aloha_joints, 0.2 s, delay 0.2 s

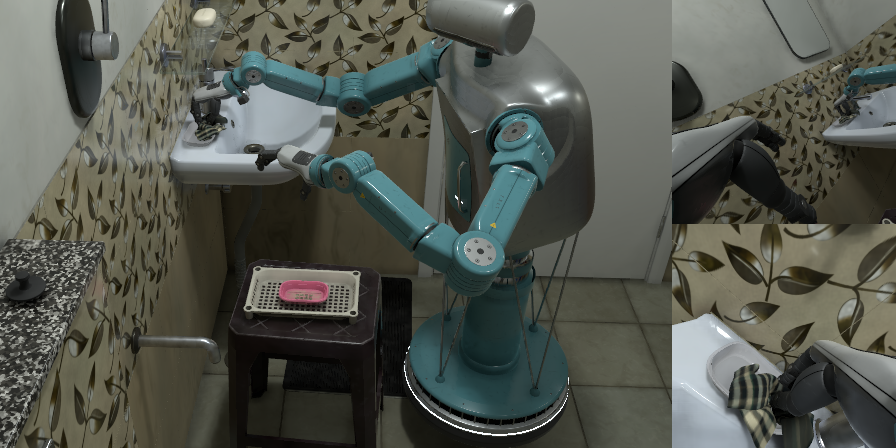R joints 63 27 -12 67 16 -64 17, 741 -417 847, 22 -7 -97, 93 -28 23, 0, tips 14 36 125, 21 49 125, 4 49 125. L joints 72 55 -47 115 74 -41 19, 575 125 988, 25 -51 -82, -70 49 -52, 91, tips 15 6 124, 21 -100 126, 4 -100 126. Torso joints 185. Base. Camera 706 1509 1849, -14 -81 -58, -99 17 1
[1.250, 0.955, -0.825, 2.014, 1.300, -0.724, 0.339, 0.95, 0.015, 0.006, 0.124, 0.021, -0.100, 0.126, 0.004, -0.100, 0.126, 1.102, 0.476, -0.213, 1.167, 0.273, -1.123, 0.289, 0.00, 0.014, 0.036, 0.125, 0.021, 0.049, 0.125, 0.004, 0.049, 0.125, 0.185, 0.000, 0.000, 0.000]

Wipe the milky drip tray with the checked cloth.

[1.251, 0.953, -0.826, 2.013, 1.297, -0.726, 0.341, 0.94, 0.015, 0.005, 0.124, 0.021, -0.099, 0.126, 0.004, -0.100, 0.126, 1.119, 0.362, -0.275, 1.189, 0.150, -1.172, 0.400, 0.00, 0.019, 0.073, 0.107, 0.018, 0.025, 0.113, 0.005, 0.038, 0.119, 0.185, 0.000, 0.000, 0.000]
